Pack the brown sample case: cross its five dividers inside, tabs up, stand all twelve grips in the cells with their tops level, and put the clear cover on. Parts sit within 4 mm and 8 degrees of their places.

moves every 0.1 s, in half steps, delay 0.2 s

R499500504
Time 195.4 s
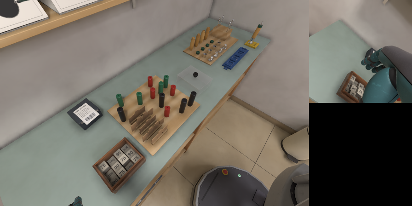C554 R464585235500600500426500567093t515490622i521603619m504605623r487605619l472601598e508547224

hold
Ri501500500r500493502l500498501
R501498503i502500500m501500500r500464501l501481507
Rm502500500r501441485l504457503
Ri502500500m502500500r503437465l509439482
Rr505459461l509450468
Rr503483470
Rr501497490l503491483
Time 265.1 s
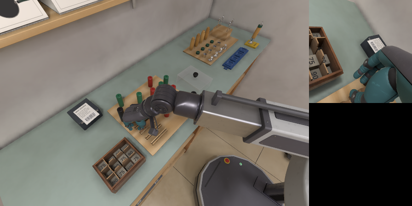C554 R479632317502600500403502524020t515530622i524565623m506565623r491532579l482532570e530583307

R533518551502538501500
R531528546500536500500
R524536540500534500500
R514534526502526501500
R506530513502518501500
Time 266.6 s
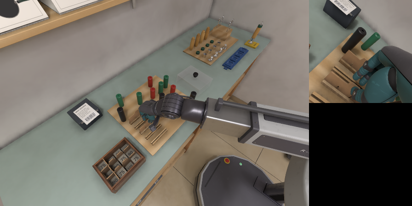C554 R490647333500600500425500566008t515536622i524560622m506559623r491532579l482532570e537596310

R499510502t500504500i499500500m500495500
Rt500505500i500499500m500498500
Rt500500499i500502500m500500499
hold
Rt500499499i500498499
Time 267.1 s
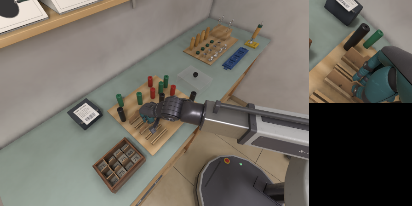C554 R490650333500600500425500566001t515540623i524558622m506555624r491532579l482532570e537598310

R501500503i500496499
hold
Ri500503501
Ri500501500
Rt502513495i499495498m500494497r500499497l500500499
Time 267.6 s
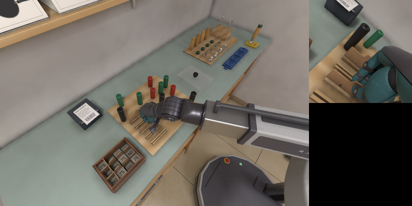C554 R490650333500600500425500566002t515539622i524555621m506555623r491532579l482532570e537598310

Rt503524488i498488496m499489494r500499496l501499497
Rt505530483i497485495m499484492l502499496
Rt504528484m499485492r500499496l502499496
Ri496486494r500499496l502500496
Rt504528484r500499496l501499496
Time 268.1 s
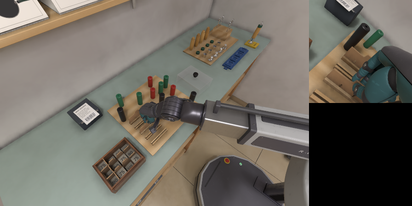C554 R490650333500600500425500566000t515542621i524554621m505553622r492531575l483531566e537598310

Rr500496495
Rt505528484
Rr500497496
hold
Rr500499498
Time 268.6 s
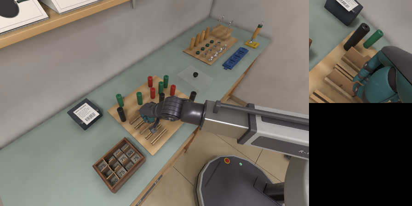C554 R490650333500600500425500566000t514542621i521554621m505554622r492527570l484530561e537598310

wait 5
R501478503498498499500
R499456502499494497500
R500442500501484498500
R499438497500472500500
R496436494500464500500
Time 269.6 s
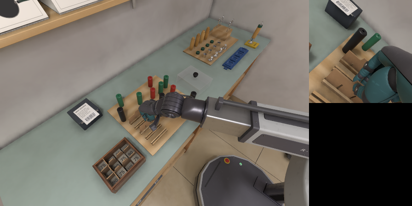C554 R490644333501600500423501564000t514542621i521555621m505553622r492526570l484530561e537594310

R492438491500462500500
R489442483500462500500
R484446478497462501500
R479450470497462501500
R476458464498462499500
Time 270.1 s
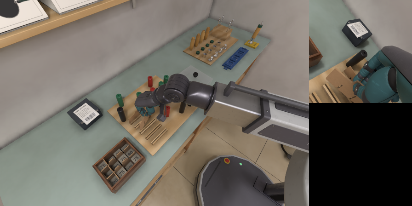C554 R488628330500600501407500536000t514542621i521555621m505553622r492526570l484530561e538581314

R472466457500462500500
R469474454498462499500
R468482451498462499500
R468488451498462499500
R469494449497462501500
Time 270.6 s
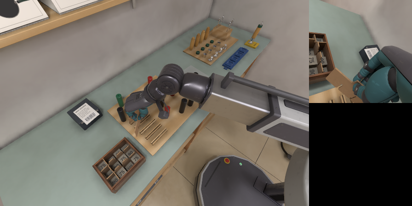C554 R480618317501600501400501498000t514542621i521555621m505553622r492526570l484530561e531571313

R467498449497462501500
R465502446498462499500
R467504449500462500500
R466508450500462500500
R467512449498462499500
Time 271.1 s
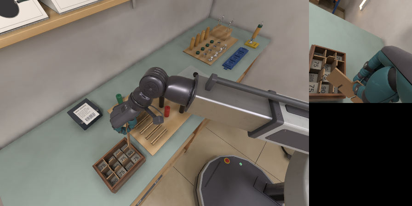C554 R471618303500600501407501464000t514542621i521555621m505553622r492526570l484530561e519571309

R468518451498462499500
R469526454498462499500
R475534462497464501500
R481542470497466501500
R489540483500472500500
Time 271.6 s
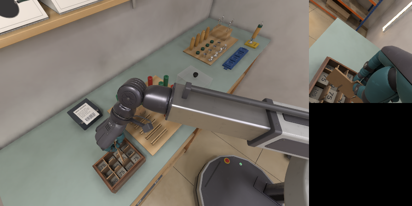C554 R463622291500600501422501437000t514542621i521555621m505553622r492526570l484530561e508574306

R494532494500480500500
R500518500
hold
hold
R499498502
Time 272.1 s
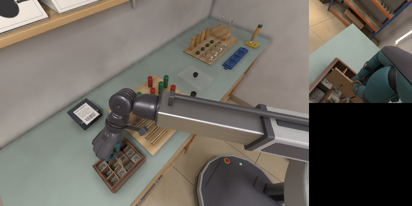C554 R461631288500600501435500424000t514542621i521555621m505553622r492526570l484530561e501581305

R499500502498498499500
R499502502496496499500
R501506503496492499500
R501516503496492501500
R501524503496494501500
R501528503
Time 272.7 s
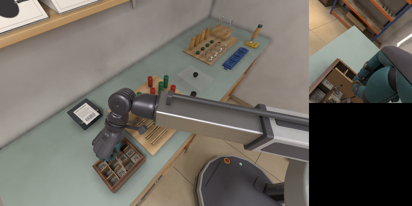C554 R461632287500600498438499421000t514542621i521555621m505553622r492526570l484530561e499583307

R501528503
R499526502
R499526502
R499528502
R501532503
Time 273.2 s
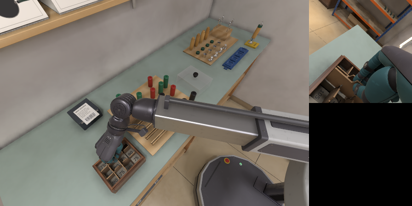C554 R461639287500600497439498421000t514542621i521555621m505553622r492526570l484530561e499590307

R501534503
R501536503
R501532503
R501528503
R501518503
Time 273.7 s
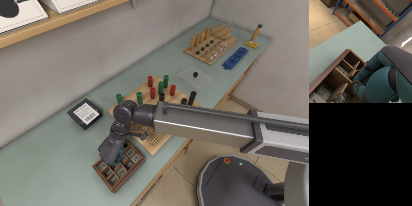C554 R461648288500600497439498421000t514542621i521555621m505553622r492526570l484530561e499596307

hold
R499502502
hold
R499500502
R499488502
R499474502
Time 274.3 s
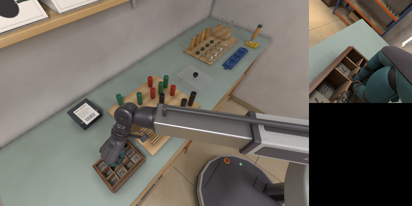C554 R461650287500600497439498421000t515542621i521555621m505553622r492526570l484530561e499599307

R501464503
R501460503
R501460503
R501460503
R499460502
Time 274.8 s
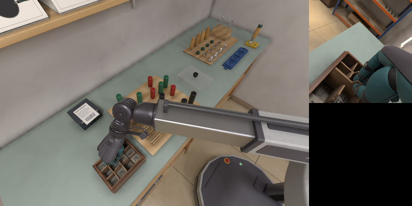C554 R461642288500600497439498421000t515542621i521555621m505553622r492526570l484530561e499592307

R499460502
R499464502
R501470503
R501482503
R501494503
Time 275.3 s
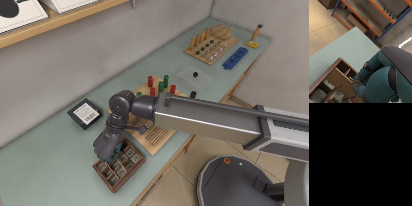C554 R461632287500600497439498421000t515542621i521555621m505553622r492526570l484530561e499584307

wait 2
R499502502
R499506502
R500510500
R500510500
R500510500
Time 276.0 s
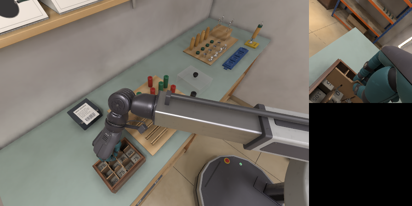C554 R461633287500600497439498421000t515542621i521555621m505553622r492526570l484530561e499584307

R499510502
R499512502
R501512503
R501510503
R501510503
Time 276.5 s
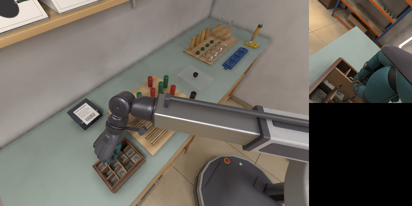C554 R460636287500600497439498421000t515542621i521555621m505553622r492526570l484530561e499587307

R499510502
R499512502
R501512503
R501512503
R501510503
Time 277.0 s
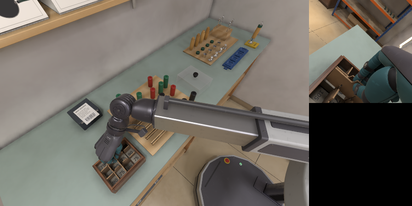C554 R460638287500600497439498421000t515542621i521555621m505553622r492526570l484530561e499589307

R499510502
R501510503
R501510503
R501512503
R499498502
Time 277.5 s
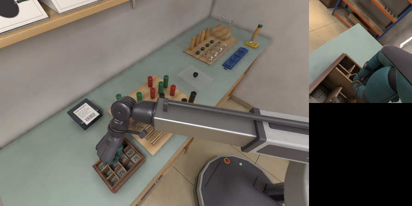C554 R460641287500600497439498421000t514542621i521555621m505553622r492526570l484530561e499591307

R502498501
hold
R501500503
hold
hold
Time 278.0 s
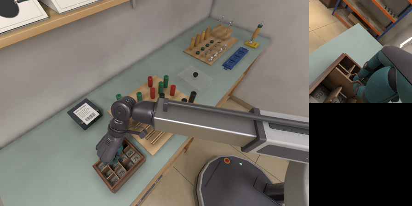C554 R461641287500600497439498421000t515542621i521555621m505553622r492526570l484530561e499591307

R502488501
R502474501
R501464503
R499462502
R499466502
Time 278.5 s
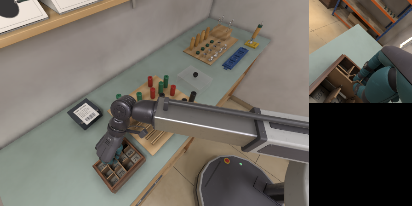C554 R461639287500600497439498421000t515542621i521555621m505553622r492526570l484530561e499589307

R499470502
R501482503
hold
hold
hold
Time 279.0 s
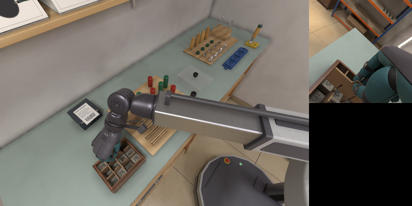C554 R461631287500600497439498421000t515542621i521555621m505553622r492526570l484530561e499583307

R501502503499498502500
R501506503
R501510504
R501512504
R503510503
R503510503499498502500
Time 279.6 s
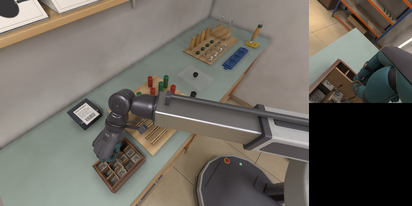C554 R461633287499600497440497420000t515542621i521555621m505553622r492526570l484530561e499584307

R501510503
R499510502
R499510502
R501512503
R501512503
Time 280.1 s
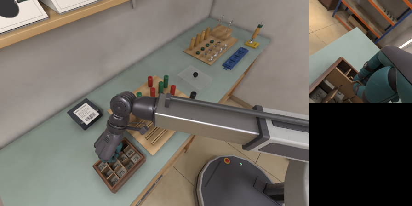C554 R461636287499600497441497420000t515542621i521555621m505553622r492526570l484530561e499587308

R501512503
R501512503
R501510503
R499510502
R499510502
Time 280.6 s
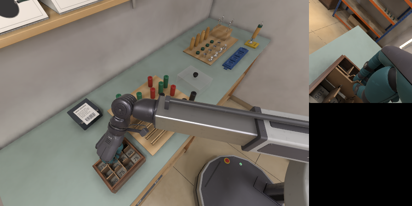C554 R461639287499600497441497420000t515542621i521555621m505553622r492526570l484530561e500590308

R501510503
R501512503
R501512503
R499512502
R499510502
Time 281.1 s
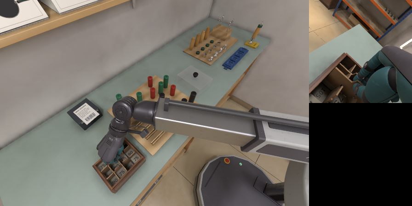C554 R461642287499600497441497420000t515542621i521555621m505553622r492526570l484530561e499592308

R502510501
R502510501
R501512503
R499512502
R499510502
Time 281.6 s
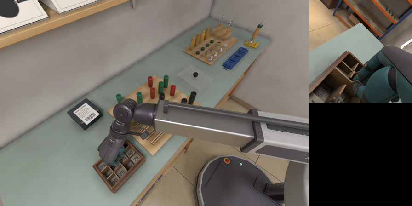C554 R461645287499600497441497420000t515542621i521555621m505553622r492526570l484530561e500595308

R499510502
R501510503
R501510503
R501512503
R501512503
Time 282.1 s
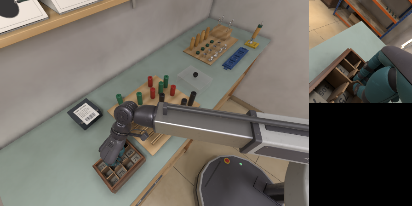C554 R461648287499600497441497420000t515542621i521555621m505553622r492526570l484530561e499598308

R501512503
hold
R501500503
R499500502
hold
hold
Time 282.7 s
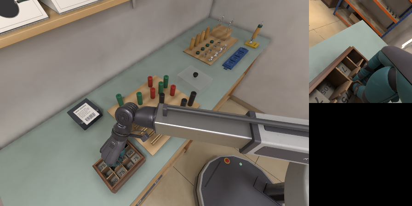C554 R461650287499600497441497420000t515542621i521555621m505553622r492526570l484530561e499599308

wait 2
R499500502500502500500t504525486i499487495m500487493
Rt502512495i500494498m500494497r500500499
Rt500499500i500501500m499500500r500500501l501500500
Rm499501500r499500500l499500500
Rr500500499l499500500
Rt500500499i500501500m500501500r500500499l500500501
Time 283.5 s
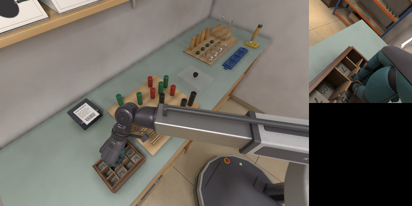C554 R461650287499600497440497420000t515541621i522556621m505554622r492526570l484530561e500599308

Rt500499500i500502500m500502500l501500500
Rt500497500i500504500m499503500
Rt500497500i500502500
Rr500500501l500500501
Rt500496500i501502501m501503500r500502504l500501504
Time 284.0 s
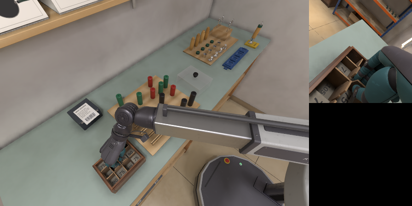C554 R461650287499600497440497420005t515538621i521559621m505557622r492526570l483530561e500599307

Rt500497501i502504501m501504500l500501505
Rt500497501m502503500
Ri501502501r500501501
Rr500501501l500501503
Rr499501501
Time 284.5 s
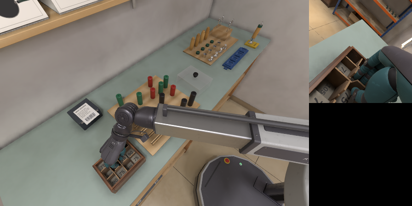C554 R461650287499600497440497420014t514534622i523564622m506561622r492528574l483530565e500599308

Rr499501501
R501496503t501498500i500502500m500503501r499501501l500501502
R501476503500502500500t501497500i500503500m500504501r500501501l500501502
R501456503500506500500r500501501l500501502
R503446510500520500500i501500500r500501501l500501502
R506446521500532500500l500501502
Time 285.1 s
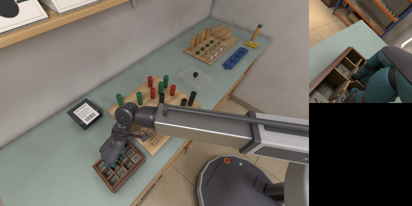C554 R461647288499600497439497421018t515531622i523566623m506564623r491530577l482532568e500596307

R510452533500538500500
R511460544502538501500
R512470551502538501500l500500501
R513478555500540500500
R514484558500540500500
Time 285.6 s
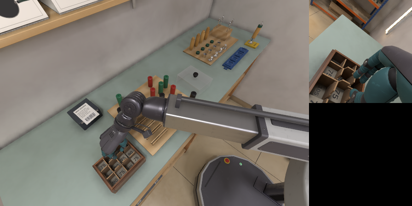C554 R463635295498600498419497442019t515531622i524565623m506565623r491531578l482533570e509586309

R514488560501540498500
R514492558503538499500
R514494560503538499500
R514496560502540501500
R513498561500540500500
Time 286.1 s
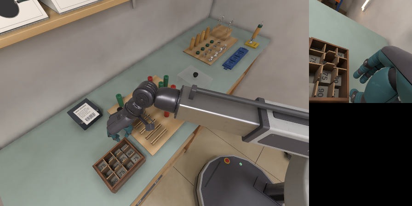C554 R466632309498600499403498474019t515531622i524565623m506565623r491531578l482532570e518583314

R514500560500538500500
R513502561503540499500
R516502560503540499500
R514504560503540499500
R514506560500538500500
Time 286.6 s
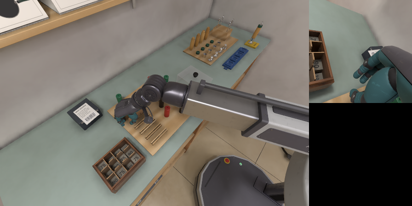C554 R470632323499600499400499506019t515531622i524565623m506565623r491531578l482532570e522583317

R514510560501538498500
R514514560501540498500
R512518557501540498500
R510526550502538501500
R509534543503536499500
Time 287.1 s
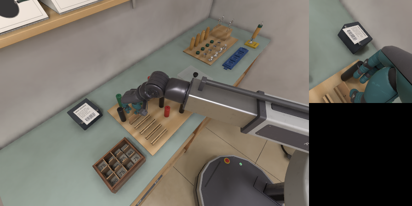C554 R474634340500600500410500544019t515531622i524565623m506565623r491531578l482532570e524585322

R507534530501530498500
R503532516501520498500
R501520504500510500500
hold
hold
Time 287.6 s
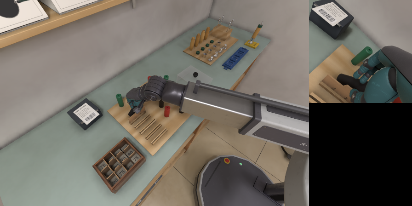C554 R475641347500600500424500565019t515531622i524565623m506565623r491531578l482532570e522591323

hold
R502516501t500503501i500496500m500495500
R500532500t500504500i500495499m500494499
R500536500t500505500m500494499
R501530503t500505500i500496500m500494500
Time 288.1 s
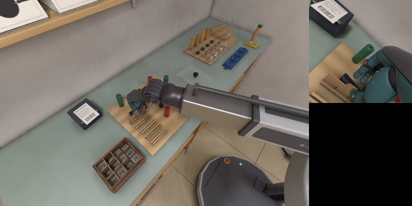C554 R475644347500600500425500566017t515531622i524563623m506563623r491531578l482532570e522592322

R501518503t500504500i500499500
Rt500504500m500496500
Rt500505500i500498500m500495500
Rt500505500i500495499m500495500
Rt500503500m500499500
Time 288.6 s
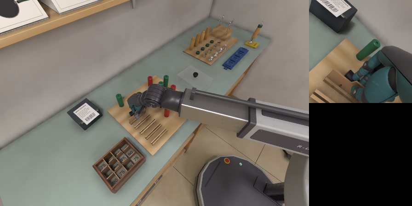C554 R475650347500600500425500566004t515538622i524560622m506555623r491531578l482532570e522598322

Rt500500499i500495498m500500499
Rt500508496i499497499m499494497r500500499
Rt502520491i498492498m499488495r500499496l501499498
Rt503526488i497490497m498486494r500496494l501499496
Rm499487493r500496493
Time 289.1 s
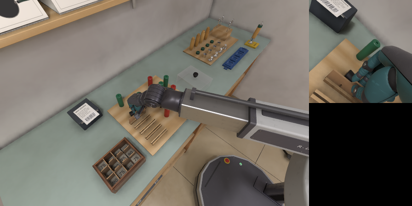C554 R475650347500600500425500566000t515540622i524554621m506553623r491531578l482532570e522598322

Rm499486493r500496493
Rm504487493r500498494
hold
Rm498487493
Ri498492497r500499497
